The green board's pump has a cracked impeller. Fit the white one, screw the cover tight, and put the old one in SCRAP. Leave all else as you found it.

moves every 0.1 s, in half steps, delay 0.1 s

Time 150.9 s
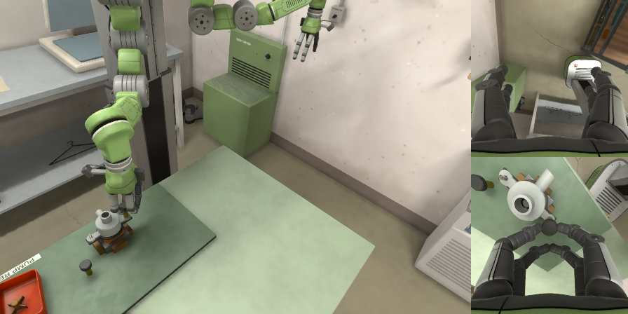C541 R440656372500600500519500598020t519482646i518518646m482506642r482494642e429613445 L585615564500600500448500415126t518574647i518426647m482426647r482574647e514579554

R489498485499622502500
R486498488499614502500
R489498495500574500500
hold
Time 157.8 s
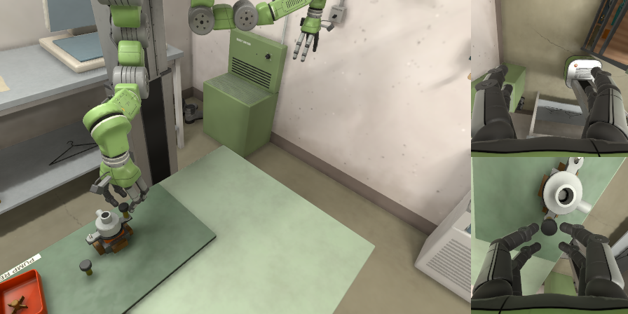C541 R436656378500600500401500511032t519476646i518524646m482524646r482477646e427606453 L585615564500600500448500415126t518574647i518426647m482426647r482574647e514579554

R483498500500402500500
R490500497500438500500
hold
R497500500
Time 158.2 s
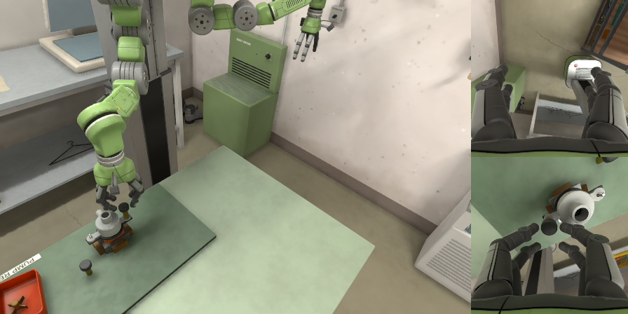C541 R434656377500600500407500464032t519476646i518524646m482524646r482477646e427604453 L585615564500600500448500415126t518574647i518426647m482426647r482574647e514579554

hold
Rt500502500i500498500m500498500r500502500
R499500502501502498500t500508500i500492500m500492500r500508500
R499500502501504498500t500504500i500497500m500498500r500502500
R499500502500506500500t500505499i500493498m500493498r500507498
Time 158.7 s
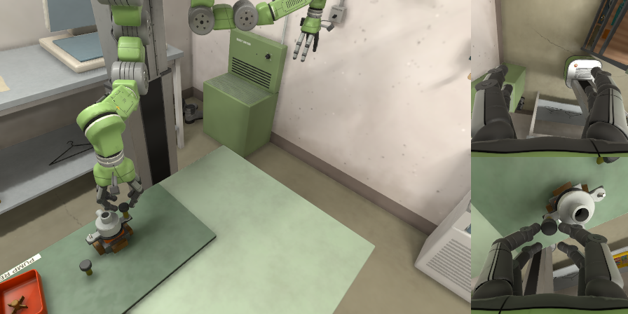C541 R434656377501600500406501466024t519481647i518520647m482519646r482481647e427604453 L585615564500600500448500415126t518574647i518426647m482426647r482574647e514579554

R500498500500512500500t500508496i500487495m500487495r500513495
R504500501500538500500t500514494i500480492m500480492r500520492
R509498501500570500500m500485494
R514498500500598500500t500515495i500479492m500490496r500510496
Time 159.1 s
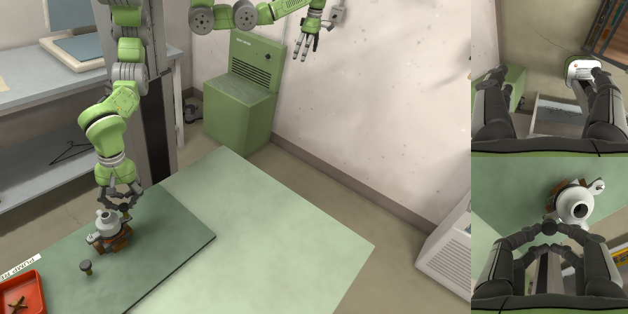C541 R436656378500600500400500492021t519482646i518518646m482506641r482494641e427605453 L585615564500600500448500415126t518574647i518426647m482426647r482574647e514579554

R517498497498614499500m500492497
R515498493500622500500
R513498489500624500500
R512498486500624500500
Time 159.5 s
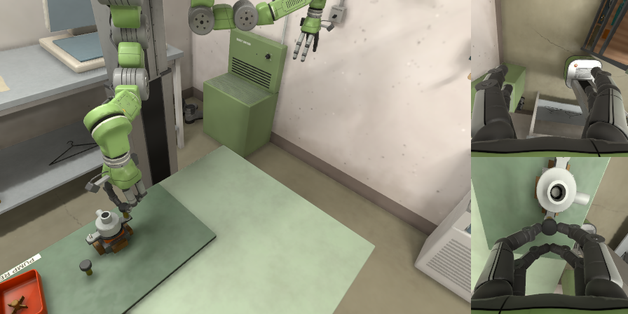C541 R439656376501600500428500569020t518482646i518518646m482506642r482494642e428609451 L585615564500600500448500415126t518574647i518426647m482426647r482574647e514579554

R508498486500624500500
R503500482500624500500
R500500483500624500500
R496498482500626500500
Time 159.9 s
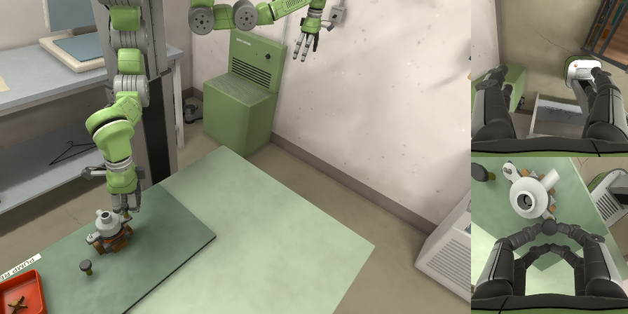C541 R440656373501600500508500600020t518482646i518518646m482506642r482494642e429612447 L585615564500600500448500415126t518574647i518426647m482426647r482574647e514579554

R492500484500624500500
R488500486500622500500
R486498488500612500500
R489498495500572500500
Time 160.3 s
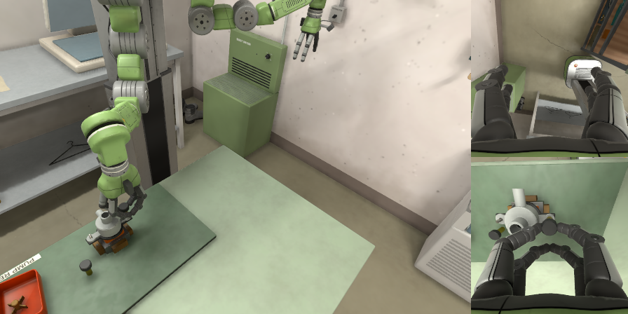C541 R439656369500600500581500558020t519482646i518518646m482506642r482494642e429615443 L585615564500600500448500415126t518574647i518426647m482426647r482574647e514579554

R496498499500528500500
hold
hold
R499500502
hold
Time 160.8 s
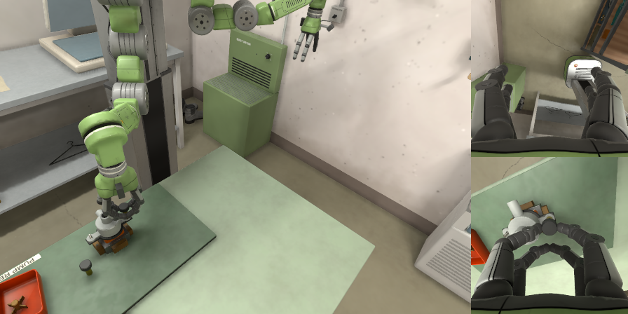C541 R438656369500600500588500548020t519482646i518518646m482506642r482494642e429615443 L585615564500600500448500415126t518574647i518426647m482426647r482574647e514579554

Rt500507497i500489496m500496498r500504498
R499498502501498498500t500499500i500499500m500499500r500501500
R499498502501492498500i500501500m500501500r500499500
R499500502500488500500t500499500i500502500m500502500r500498500
R502500504500468500500t500499500i500502500m500502500r500498500
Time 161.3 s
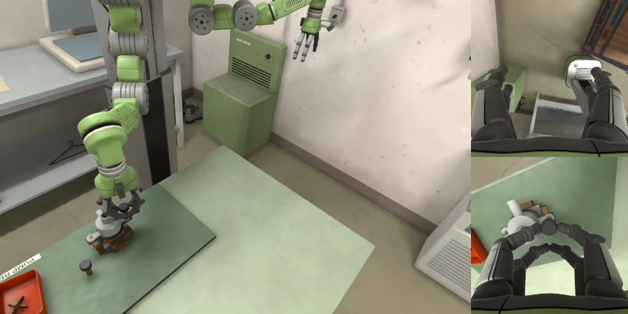C541 R438656369501600500585499552025t519480647i518520646m482508642r482493642e429615443 L585615564500600500448500415126t518574647i518426647m482426647r482574647e514579554

R507500507500436500500t500498500i500502500m500503500r500497500
R509498511500408500500t500495500i500505500m500510502r500490502
R508498516500390500500t500496500i500503500m500512503r500488503
R504498518498380499500t500498500i500501500m500511503r500489503
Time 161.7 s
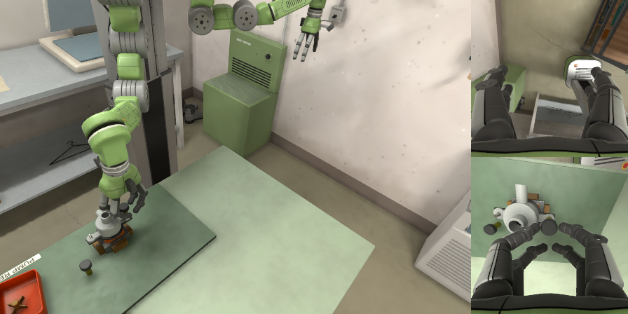C541 R440656371500600500541499591033t519476647i518524647m482516644r482484644e429613445 L585615564500600500448500415126t518574647i518426647m482426647r482574647e514579554

R501500520498376499500m500507502r500492502
R498500520500376500500m500504501
R493498520500376500500m500503501r500497501
R488500516500376500500
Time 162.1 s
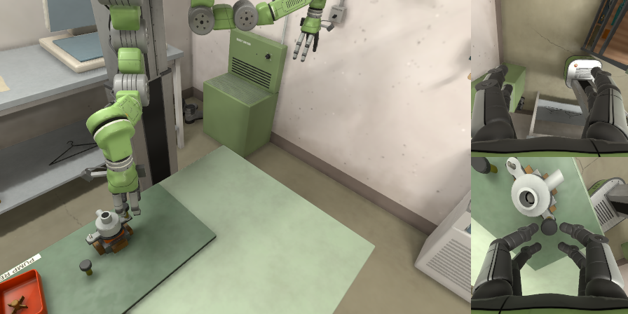C541 R440656375500600500455500589033t519476647i518524646m482523646r482477646e428610449 L585615564500600500448500415126t518574647i518426647m482426647r482574647e514579554

R485500514500376500500
R482500512500376500500
R480500508500376500500
R479500505498382499500
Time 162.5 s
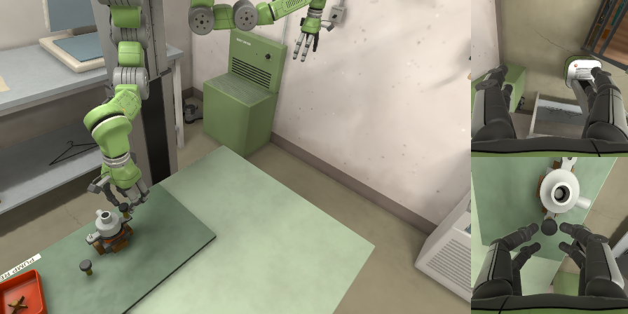C541 R437656378500600500402500521033t519476647i518524646m482524646r482476646e427607453 L585615564500600500448500415126t518574647i518426647m482426647r482574647e514579554

R482498502500392500500
R487498498500418500500
R492498497500460500500
hold
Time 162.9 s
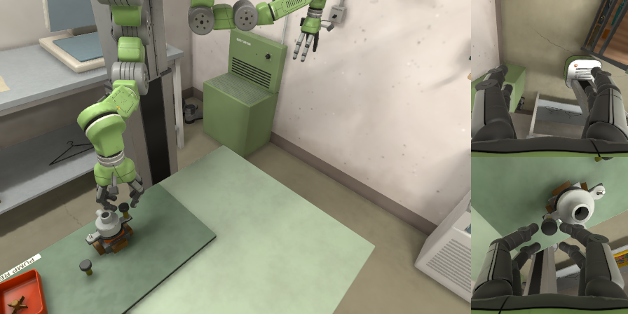C541 R434656377500600500406500465033t519476647i518524646m482524646r482476646e427604453 L585615564500600500448500415126t518574647i518426647m482426647r482574647e514579554

hold
R499500502500502500500t500503500i500497500m500498500r500502500
R499500502500504500500t500509500i500492500m500492500r500508500
R499500502500506500500t500502500i500498500m500498500r500502500
R500500500500512500500t500506498i500491497m500490497r500509497
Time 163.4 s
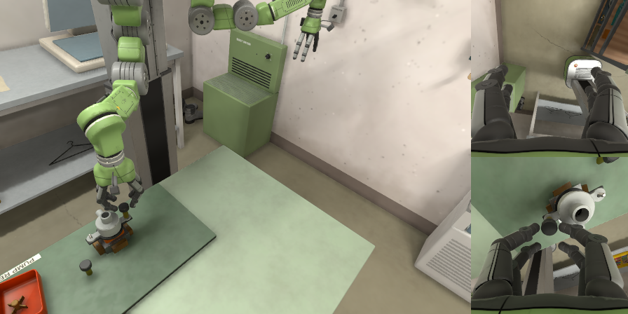C541 R434656377500600500406500466024t519481647i518520647m482520647r482480647e427604453 L585615564500600500448500415126t518574647i518426647m482426647r482574647e514579554

R504500501500538500500t500511495i500484494m500485494r500515494
R509500501500570500500t500515494i500479492m500480492r500520492
R513498499500598500500m500486494r500514494
R517498497500614500500t500515495i500479492m500492497r500509497
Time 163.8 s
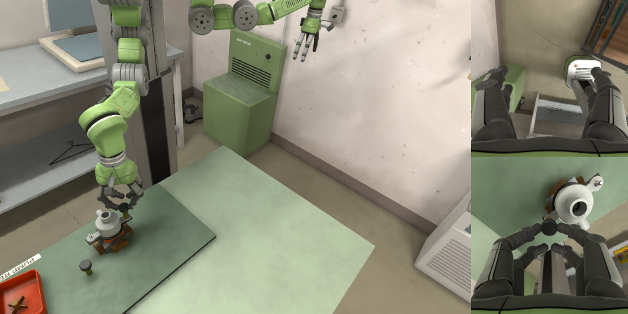C541 R436656378500600500400500501021t518482646i518518646m482506641r482494641e427606453 L585615564500600500448500415126t518574647i518426647m482426647r482574647e514579554

R516498494500622500500
R514498490500624500500
R510500485500624500500
R507500483500624500500
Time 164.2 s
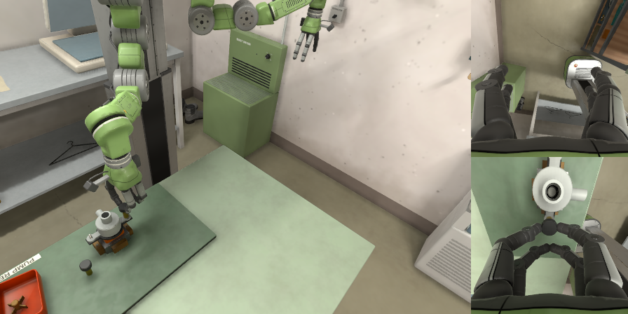C541 R439656376500600500436500577020t518482646i518518646m482506642r482494642e428610450 L585615564500600500448500415126t518574647i518426647m482426647r482574647e514579554

R503500482500624500500
R500500483500624500500
R496500482500624500500
R493500483500624500500
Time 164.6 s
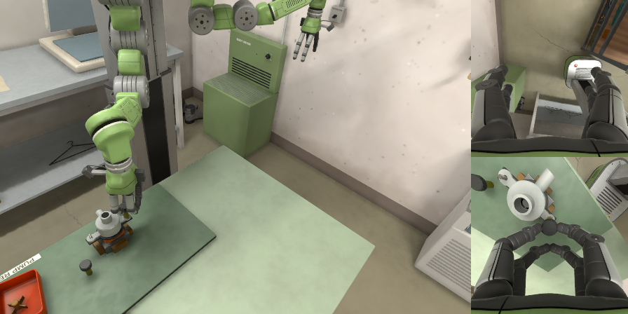C541 R440656372500600500520500598020t518482646i518518646m482506642r482494642e429613445 L585615564500600500448500415126t518574647i518426647m482426647r482574647e514579554

R489500485500622500500
R486500488499612502500
R490500493500570500500
R496500499500528500500
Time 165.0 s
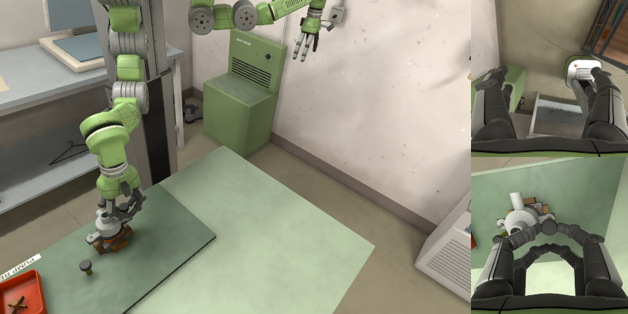C541 R438656369500600500585500552020t518482646i518518646m482506642r482494642e429615442 L585615564500600500448500415126t518574647i518426647m482426647r482574647e514579554

R497500500
hold
R499500502500498500500t500511496i500484494m500494498r500505498
R499500502500496500500t500504499i500494498m500498499r500502499
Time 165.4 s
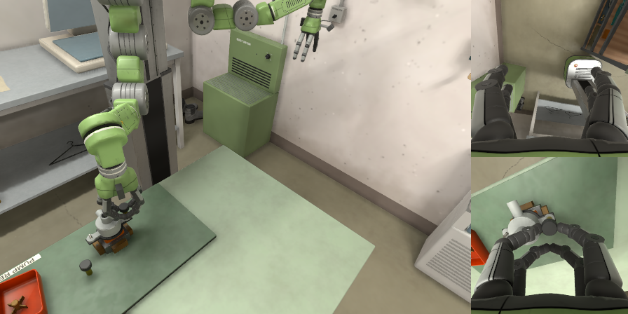C541 R438656369500600500588500548020t518482646i518518646m482506642r482494642e429615442 L585615564500600500448500415126t518574647i518426647m482426647r482574647e514579554

R499500502500494500500t500499500i500501500m500501500r500499500
R499500502500490500500t500499500i500501500m500501500r500499500
R502500501500482500500t500498500i500501500m500502500r500498500
R504500505500454500500t500498500i500502500m500502500r500498500
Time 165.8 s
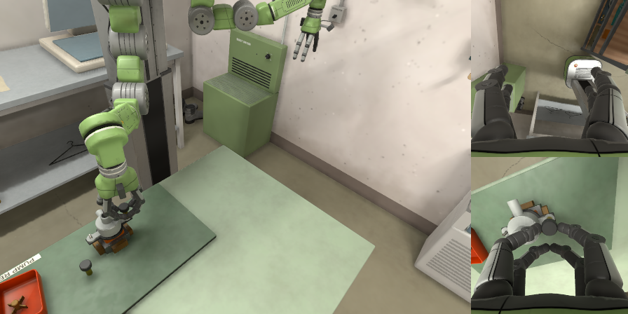C541 R438656369500600500585500553024t519480647i518520647m482508642r482493642e429615442 L585615564500600500448500415126t518574647i518426647m482426647r482574647e514579554

R507500510500422500500t500495500i500505500m500508501r500492501
R508498513501396498500t500497500m500511503r500488503
R507498517501382498500i500502500m500511503r500488503
R503498520500376497500m500508503r500491503
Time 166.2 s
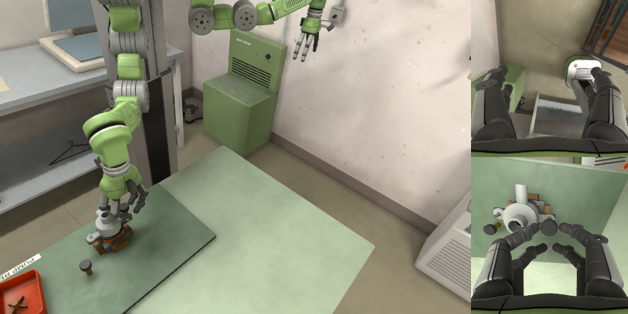C541 R440656371500600501541499591033t519476647i518525647m482516644r482484644e429613445 L585615564500600500448500415126t518574647i518426647m482426647r482574647e514579554

R498500520498376499500m500505502
R493500520500376500500m500503501r500497501
R492500519500376500500m500502500
R488498516500376500500
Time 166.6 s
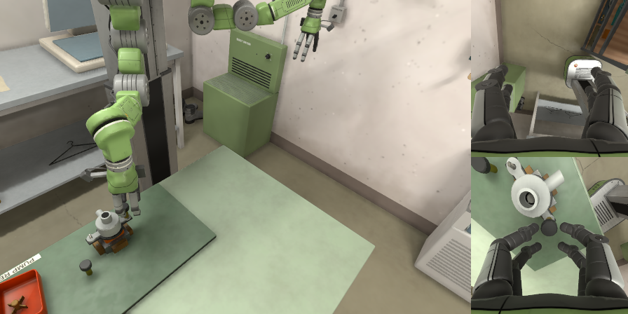C541 R440656375500600500455500589033t519476647i518524647m482523647r482477646e428610450 L585615564500600500448500415126t518574647i518426647m482426647r482574647e514579554

R484500513500376500500m500501500r500499500
R481500509501376498500
R479500505501378498500
R480498501500386500500
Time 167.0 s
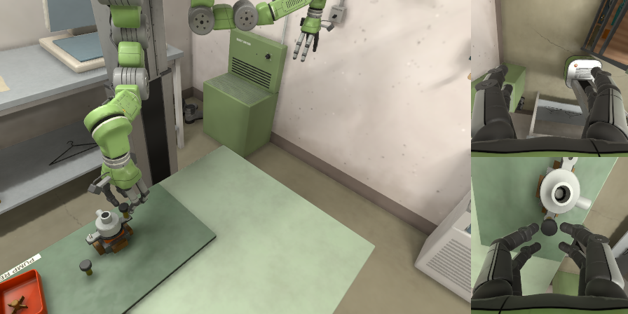C541 R437656378500600501402500521033t519476647i518524647m482524646r482476646e427606453 L585615564500600500448500415126t518574647i518426647m482426647r482574647e514579554

R484500498500402500500
R490500500500440500500
hold
hold
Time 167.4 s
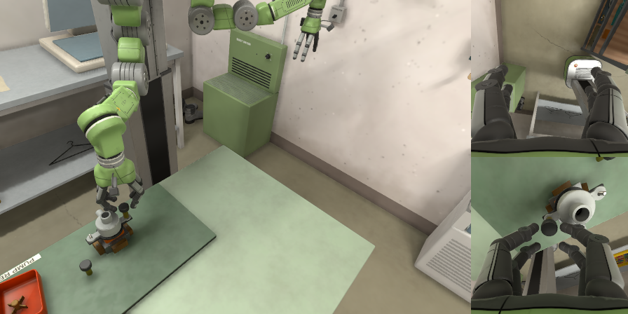C541 R434656377500600500407500464033t519476647i518524647m482524646r482476646e427604453 L585615564500600500448500415126t518574647i518426647m482426647r482574647e514579554

hold
R498500499498502499500t500503500i500497500m500498500r500503500
R498500499498504499500t500509500i500492500m500492500r500508500
R499498502500506500500t500513500i500488500m500488500r500512500
R500498503500512500500t500505500i500491500m500492500r500508500
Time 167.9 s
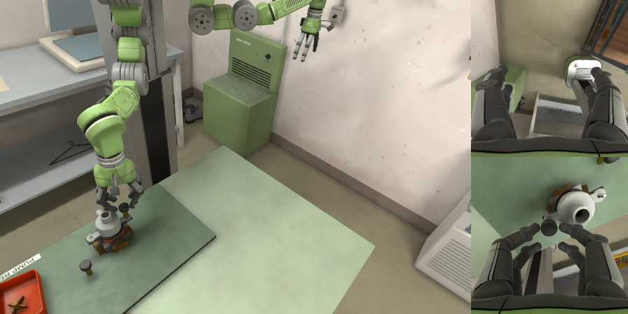C541 R434656377500600500406500466024t519481647i518520647m482519647r482481647e427605453 L585615564500600500448500415126t518574647i518426647m482426647r482574647e514579554

R503500502500538500500t500508496i500489495m500491496r500509496
R506500502500564500500t500519490i500473486m500479488r500521488
R507500500501564498500t500529483i500461475m500468478r500532478
R507498500500552500500m500475483r500526483
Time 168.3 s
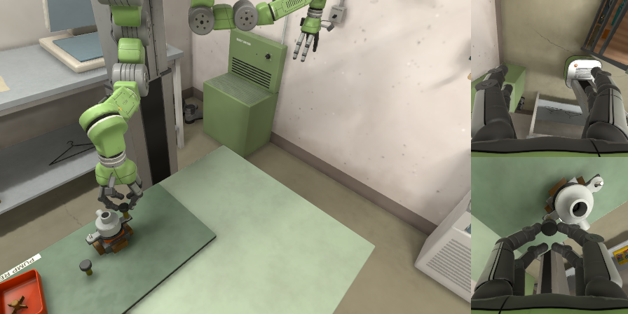C541 R436657378500600500400500497020t518482647i518518646m482506641r482495642e427606453 L585615564500600500448500415126t518574647i518426647m482426647r482574647e514579554

R506498499500544500500t500531483i500459475m500474483r500527483
R506498499498540499500m500474484r500526484
R503496500498540499500t500528486i500461479m500477487r500523487
R504496498500546500500t500522490i500469485m500484492r500515492
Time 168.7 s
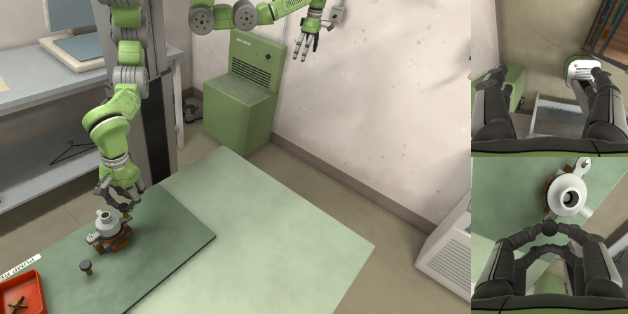C541 R437657377500600500404501528019t518483646i518518646m482505641r482495641e427608453 L585615564500600500448500415126t518574647i518426647m482426647r482574647e514579554

R508498496500574500500t500516494i500478491m500493497r500507497
R511498491500604500500t500515494i500479491m500493497r500507497
R511498488500620500500t500517493i500477490m500491496r500509496
R509498484500624500500t500521491i500473487m500486493r500514493
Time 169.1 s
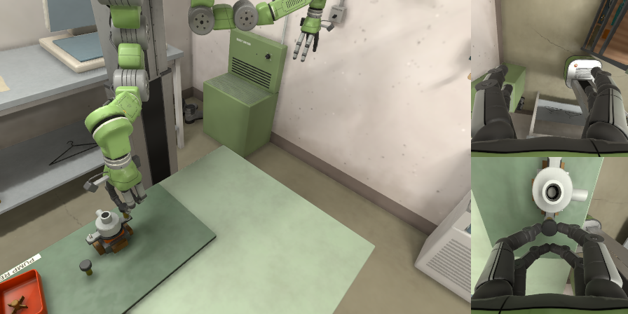C541 R439657376500600500436500577020t518482647i518518646m482506642r482494642e428610450 L585615564500600500448500415126t518574647i518426647m482426647r482574647e514579554

R504498483500624500500t500524489i500469484m500483490r500517490
R500498483500624500500t501526487i500465481m500479488r500521488
R496498482500624500500t501529485i500462478m500476485r500524485
R493496483500624500500t501531483i500458474m500473482r500527482
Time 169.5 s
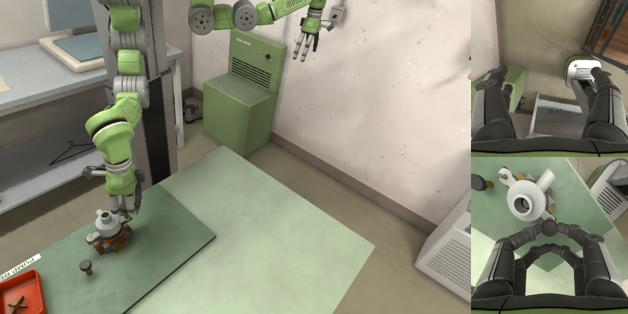C541 R440657372501600500519500598019t518483647i518518646m482505642r482495642e429613445 L585615564500600500448500415126t518574647i518426647m482426647r482574647e514579554

R490496486500622500500t500525487i500465481m500480488r500520488
R488496489499614502500t500520492i500472488m500487494r500513494
R490496493500574500500t500522489i500469484m500484491r500516491
R499498502500500500500t501525488i499465481m500480488r500520488
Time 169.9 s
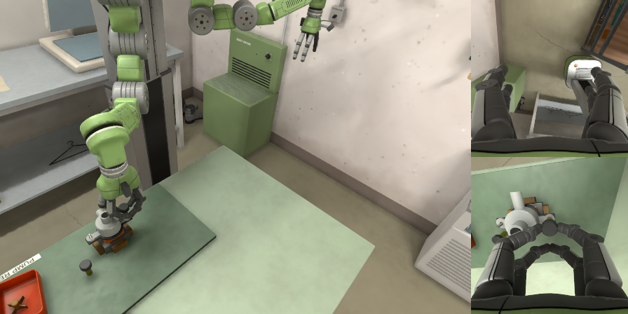C541 R438657369500600500585500553020t517483647i518518646m482505642r482495642e429616443 L585615564500600500448500415126t518574647i518426647m482426647r482574647e514579554

hold
Ri499465481
Ri499465481
hold
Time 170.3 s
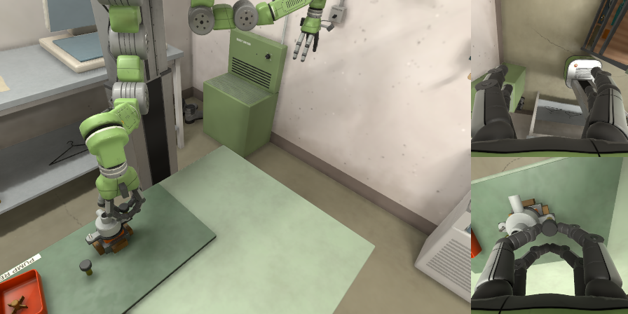C541 R438657369500600500580500559019t518483647i518518646m482505642r482495642e429615443 L585615564500600500448500415126t518574647i518426647m482426647r482574647e514579554

Ri499466483m500481489r500519489
Rt500512495i499483493m500490495r500510495
Rt500499500i500499500m500499500r500501500
R499496502i500501500m500501500r500499500
Rt500499500i500501500m500501500r500499500
Rt500499500i500502500m500502500r500498500
Rt500498500i500503500m500503500r500497500
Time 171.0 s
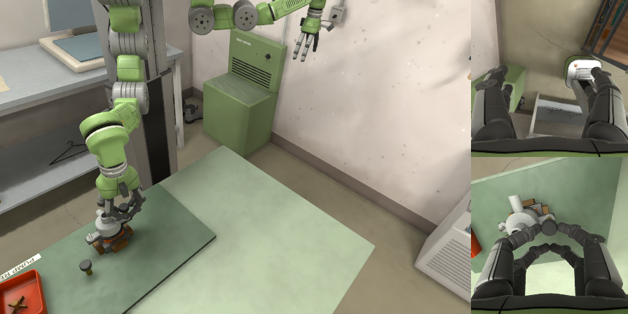C541 R439656369500600500581500559025t518480647i518521647m482508643r482493643e429615443 L585615564500600500448500415126t518574647i518426647m482426647r482574647e514579554

R499496502t501492499i500508500m500513502r500487502
R499494502t501494500i500506500m500515503r500485503
R499488502i500503500m500513503r500487503
R499480502m500508502r500492502
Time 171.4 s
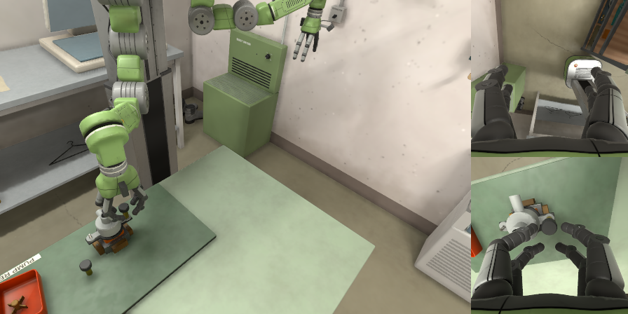C541 R439655370500600500581500559038t518473647i518527647m482521645r482479645e429615443 L585615564500600500448500415126t518574647i518426647m482426647r482574647e514579554

R497472498r500495501
R494466491
R486470475500502500500
R476482454m500501500
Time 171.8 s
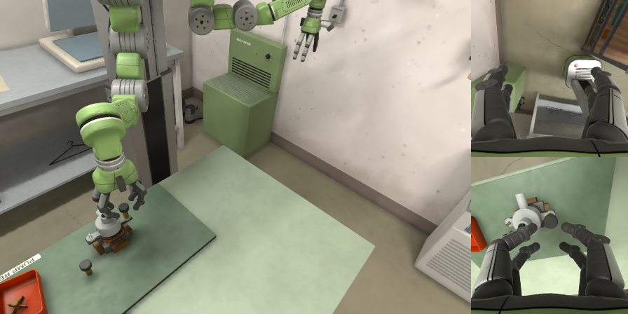C541 R438649367500600500581500559038t519473647i518527647m482525646r482474646e429611440 L585615564500600500448500415126t518574647i518426647m482426647r482574647e514579554

R466500434500504500500
R459514420500504500500
R457524416500506500500
R459530420497506500500
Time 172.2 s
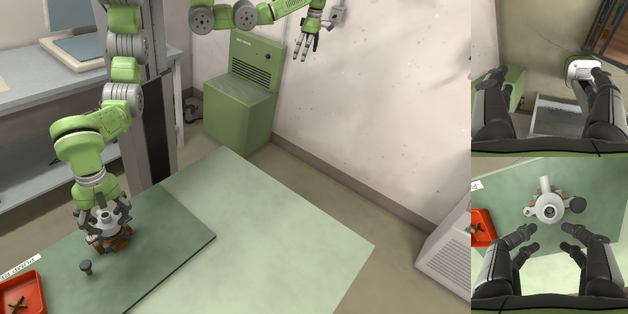C541 R430651352500600501583499556038t519473647i518527647m482526646r482474646e427609425 L585615564500600500448500415126t518574647i518426647m482426647r482574647e514579554

R464534430497506500500
R470534442
R477532457497502500500
R483530468497502500500
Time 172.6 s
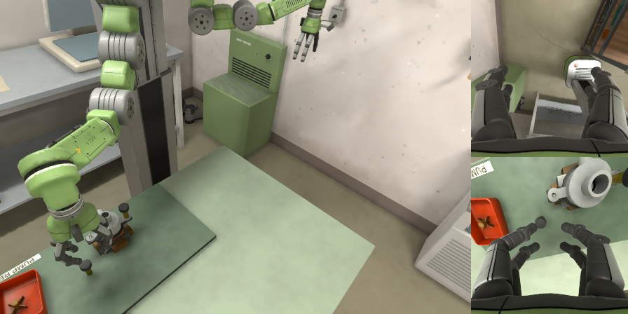C541 R424658339500600501584499554038t519473647i518527647m482526646r482474646e425606415 L585615564500600500448500415126t518574647i518426647m482426647r482574647e514579554

R488526479
R493522490
R495518497e500494500 Le501502498
R498514499
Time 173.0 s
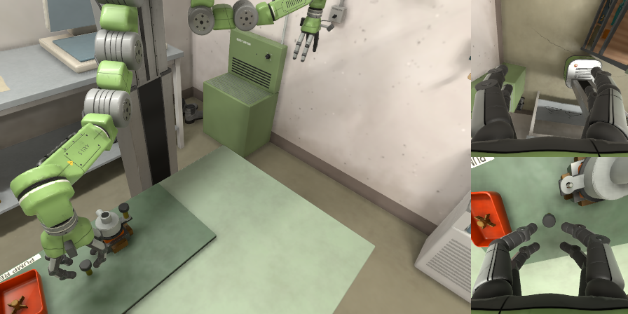C541 R422664335500600501584500554038t519473647i518527647m482526646r482474646e424605412 L585615564500600500448500414126t518574647i518426647m482426647r482574647e514579554

R499508502
R499506504
R499502502
R499500502
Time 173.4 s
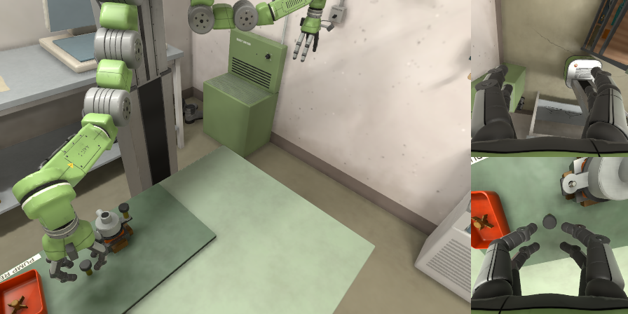C541 R422665335500600500584500554038t519473647i518527647m482526646r482474646e424605412 L585615564500600500448500415126t518574647i518426647m482426647r482574647e514579554

hold
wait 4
R499498504
hold
hold
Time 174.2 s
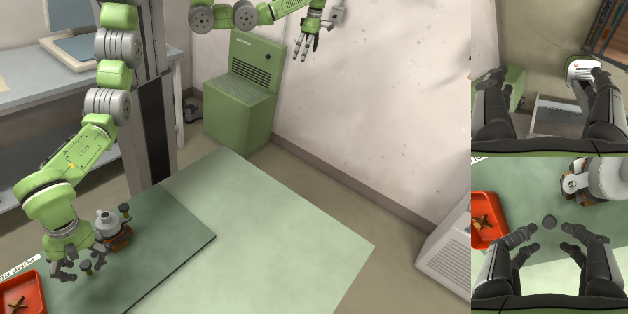C541 R422665336500600500584500553038t519473647i518527647m482526646r482474646e424605413 L585615564500600500448500415126t518574647i518426647m482426647r482574647e514579554

hold
R500508503
R500518503
R500522503500502500500
R499518502
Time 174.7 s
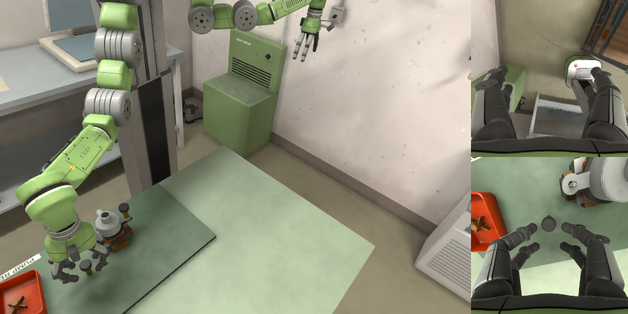C541 R422668336500600500585500553038t519473647i518527647m482526646r482474646e424605413 L585615564500600500448500415126t518574647i518426647m482426647r482574647e514579554

R499514502
R499510502
R499506502
R499504502
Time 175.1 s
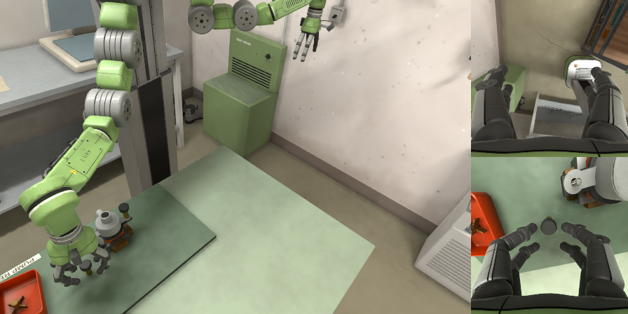C541 R422671336500600500585500553038t519473647i518527647m482526646r482474646e424606413 L585615564500600500448500415126t518574647i518426647m482426647r482574647e514579554

hold
hold
hold
R499500504500496500500t500507499i500494499m500495500r500505500
Rt500513499i500488499m500489500r500511500
